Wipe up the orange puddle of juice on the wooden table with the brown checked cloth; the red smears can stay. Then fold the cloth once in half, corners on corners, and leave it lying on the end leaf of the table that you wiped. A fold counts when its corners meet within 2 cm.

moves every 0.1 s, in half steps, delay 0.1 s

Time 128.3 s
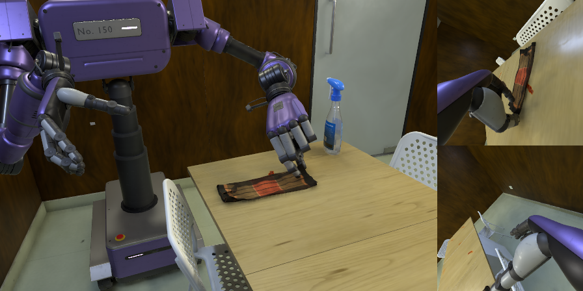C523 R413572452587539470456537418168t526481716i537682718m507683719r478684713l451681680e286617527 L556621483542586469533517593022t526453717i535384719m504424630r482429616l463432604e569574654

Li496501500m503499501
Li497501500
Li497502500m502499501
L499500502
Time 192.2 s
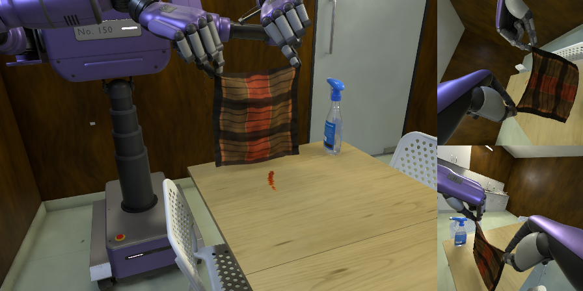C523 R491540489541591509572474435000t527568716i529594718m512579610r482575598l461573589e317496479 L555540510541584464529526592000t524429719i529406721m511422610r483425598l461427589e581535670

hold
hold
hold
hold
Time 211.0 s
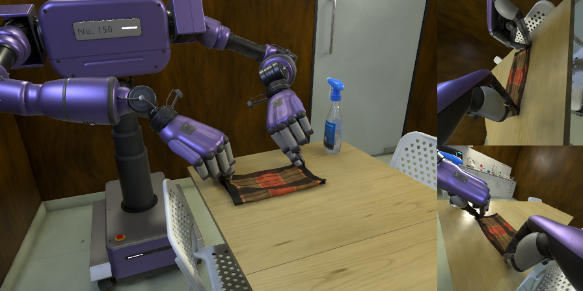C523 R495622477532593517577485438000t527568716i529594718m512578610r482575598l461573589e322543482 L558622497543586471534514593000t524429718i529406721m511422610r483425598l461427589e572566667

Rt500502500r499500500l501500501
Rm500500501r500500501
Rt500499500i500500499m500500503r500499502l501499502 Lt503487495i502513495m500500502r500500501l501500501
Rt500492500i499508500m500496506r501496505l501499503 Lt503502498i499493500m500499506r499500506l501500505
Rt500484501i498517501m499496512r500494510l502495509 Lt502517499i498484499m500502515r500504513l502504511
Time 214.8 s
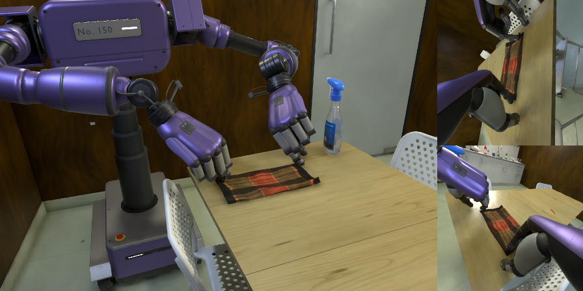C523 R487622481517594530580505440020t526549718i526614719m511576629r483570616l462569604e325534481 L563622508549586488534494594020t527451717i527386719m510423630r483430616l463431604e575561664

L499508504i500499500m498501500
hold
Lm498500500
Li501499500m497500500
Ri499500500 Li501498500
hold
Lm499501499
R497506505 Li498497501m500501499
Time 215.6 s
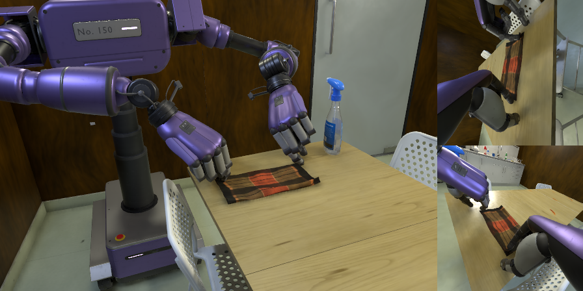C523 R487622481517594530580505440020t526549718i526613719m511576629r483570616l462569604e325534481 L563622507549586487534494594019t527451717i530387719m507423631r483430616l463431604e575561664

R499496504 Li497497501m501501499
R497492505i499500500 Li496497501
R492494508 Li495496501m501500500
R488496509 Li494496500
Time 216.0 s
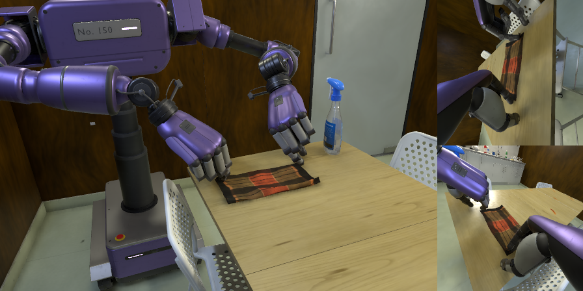C523 R487621482516594530580506440020t526549718i526614720m511576629r483570616l462569604e325534481 L563622508549586487534494594018t527451717i527387719m509424630r483430616l463431604e575561664

R486498508i500500499
R488498508i500500499 Lm500499500
R490500509i500501500 Li495496501
R492502510i500501501 Li495495501
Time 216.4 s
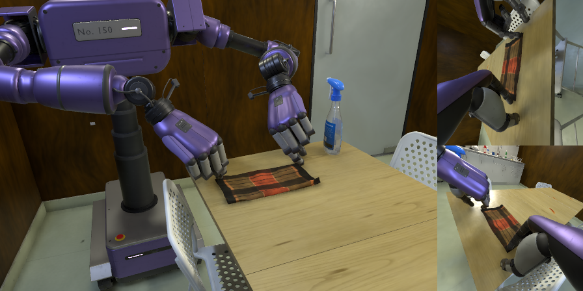C523 R484621483516594530579506440020t526549718i527614719m511576630r483570616l462569604e322534480 L562622508549586488535494594019t527451717i526387719m510424630r483430616l463431604e575561664

R492502508 Li494495501m501500501
R491502506
R495504504e509506504
R499508502
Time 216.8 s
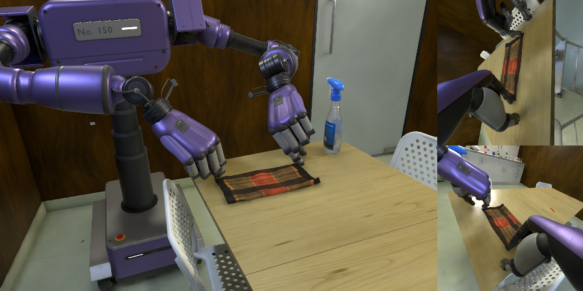C523 R482621485516594530580506440020t526549718i527615720m511576630r483570616l462569604e321534480 L563622508549586488534494594019t527451717i526386720m511424630r483430616l463431604e575560664

R499508502
Ri499500500 Li495496500
R497508505
hold
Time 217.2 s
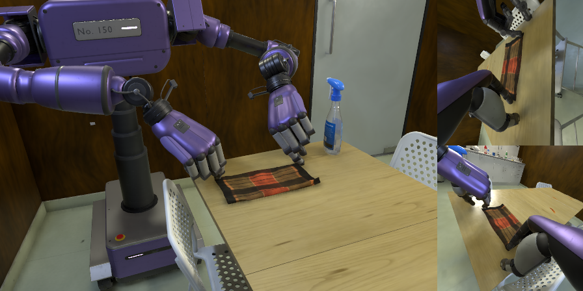C523 R482622484517594530580505440020t526549718i527614720m511576630r483570616l462569604e321533480 L563622508549586488534494594019t527451717i526385720m511424630r483430616l463431604e575560664

hold
Ri499500500
hold
R497508503
hold
Ri498500500
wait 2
R497506503i499501500 L502504501i496497499
R497500503 L502498501
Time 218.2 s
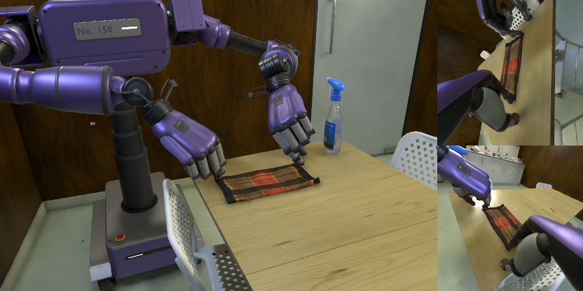C523 R483622485517594530580505440020t526549718i526614719m511576630r483570616l462569604e321534480 L563622508549586488534494594020t527451717i526385720m511424630r483430616l463431604e575560664

R497488503 L502488501
R497476503 L501474502i496498500
R499458502 L501456504i499501500
R499444502i500499500 L499442504i500502500
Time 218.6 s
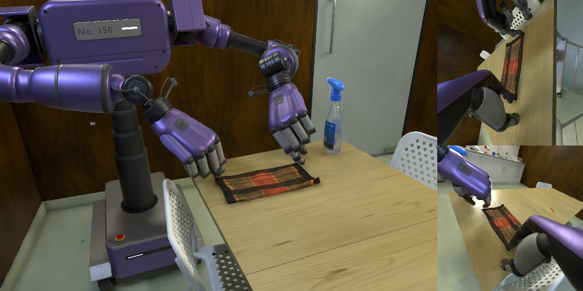C523 R482620485516594530580506440020t526549718i526615720m511576630r483570616l462569604e321532480 L563620508549586488534493594021t527451717i526383719m511424631r483430616l463431604e575560664

R499452502e508480500 L501452502i501503500
R499476502e515492502 L501476502
Lm499500500
hold
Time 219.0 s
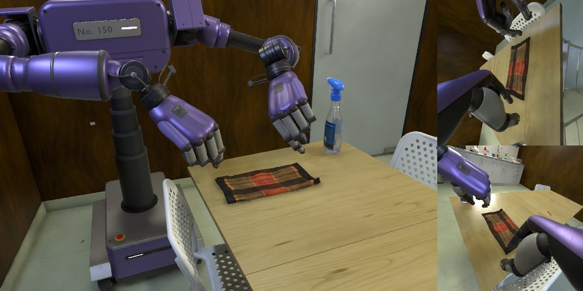C523 R482610484516594530579506440020t526549718i526614720m511576630r483570616l462569604e320527479 L563611508549586488534493594020t527451717i527385720m511424630r483430616l463431604e576557663

Ri501500500 Lt500502500i501499500m499500500
R488476508495502497500t500492500i501508500m499500500 L491476505497496503500t500510500i501490500m499500500
R471446514488506493500i501509500 L481450507490490509500t499507500i500493500
R456422520483510490500m499500500 L472428510487486512500t500507500i500492500m499500500
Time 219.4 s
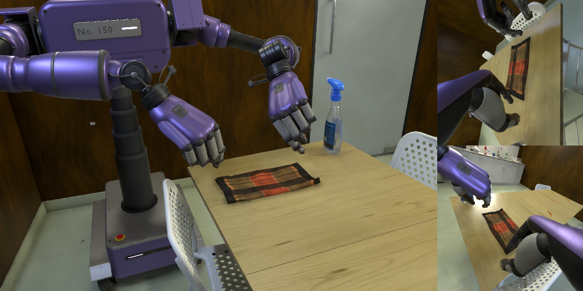C523 R482610485516594530579505439022t526548718i528616720m511576630r483570616l462569604e319526479 L562610508548587488533494594024t526453717i528383720m510424630r483430616l463431604e577557663

R448418522481510491500t500496500i500505500e454468490 L468424513485486512500t500504500i500495500
R448428522484508494500t500494500i499506500e454468492 L469432515487486512500t500509500i500492500
R448436522487506497500t500494500i499507500 L472436518489488511500i499492500
R442438524490504501500t500493500i499506500 L470432521489488511500t500507500i499494500
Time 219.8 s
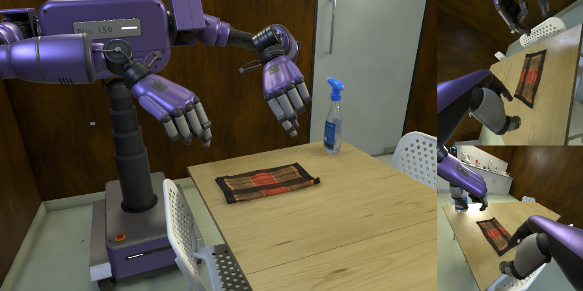C523 R472592487528595513573488432035t526539718i528625720m510576630r483570616l462569604e306519476 L555595509541589482524508597037t526462717i529373720m509424630r483430616l463431604e578552667

R440436525490506501500i499504500 L467430523489488511500i499496500
R438440523490506501500t500493500i499505500e458466497 L468436525489490511500t500507500i499494500
R436446524490506503500t500496500i499505500e460466498 L468438527490490509500t500504500i499494500
R434446522492506502500t500494500i500505500e456470499 L467440532490490509500t500506500i499494500
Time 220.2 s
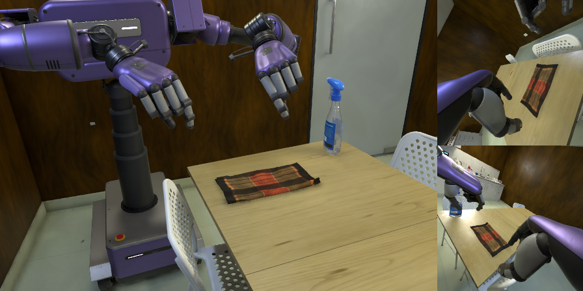C523 R460578491533594502567477429046t526532718i527632720m510576630r483570616l462569604e296513475 L547580513535590476515520597049t526470717i528366720m509424630r483430616l463431604e579546672

R432448523492506500500t500498500i499504500m501500500e455468502 L470440533492490508500t500502500
R437456521492506502500t500494500i499504500e461472502 L474448534494490508500t500507500i499495500m501500500
R445464517493506504500t500488500i499512500 L479456531493492506500t500514500i499487499
R464480512495502505500t500480500i500519500 L488474524497494505500t500522500i499480500m501500500
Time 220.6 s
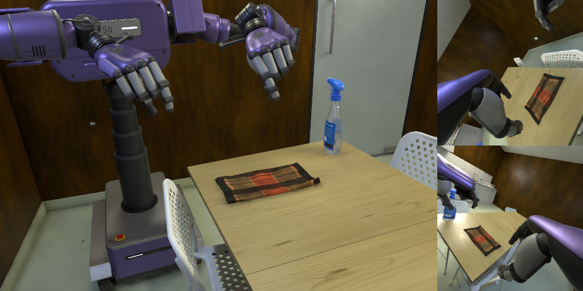C523 R446566494537592492561469427054t526527718i526638720m510576630r483570616l462569604e286507475 L539567518531590470506529595057t526475717i527359720m510424630r483430616l463431604e579540676

R486492508t500475500i500524500 Lt500525500i500476500
Rt500476500i500525499 L506500507t501523501i501481501
Rt501480500i500524498 Lt501521499i501485500
R499498502501500502500t501483498i501516497 Lt500514498i500487498
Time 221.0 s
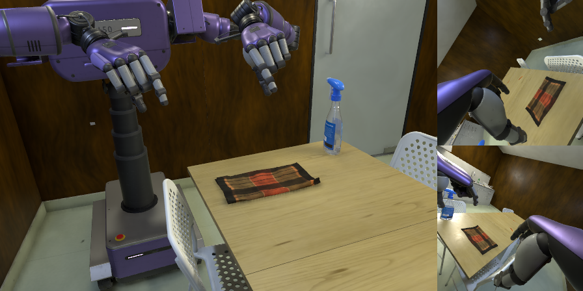C523 R441564495536593489561468427096t526499718i526666720m511576630r483570616l462569604e283505475 L537564520530590469503531595101t526505718i526331720m510424630r483430616l463431604e580539677

Rt500489498 Li500491497
Li500494498
Ri500501500 L506500507
Li500499500
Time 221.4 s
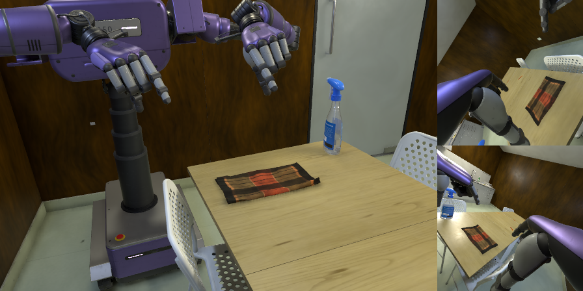C523 R440564495536593489561468427122t526481716i527682717m511576630r483570616l462569604e283505476 L537564520530591470503530595121t526519716i527319717m510424630r483430616l463431604e580539677

hold
hold
hold
hold
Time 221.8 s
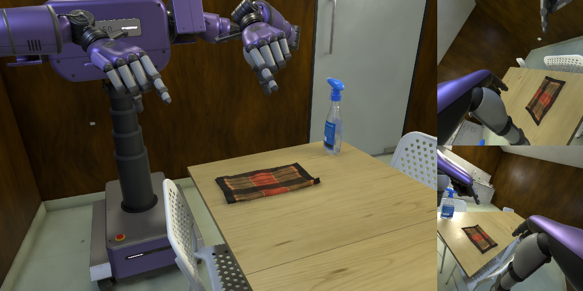C523 R441564495535593490561468427122t526481716i527683717m511576630r483570616l462569604e283505476 L537564520530591470504530595122t526519716i526318717m510424630r483430616l463431604e580538677

hold
hold
hold
hold
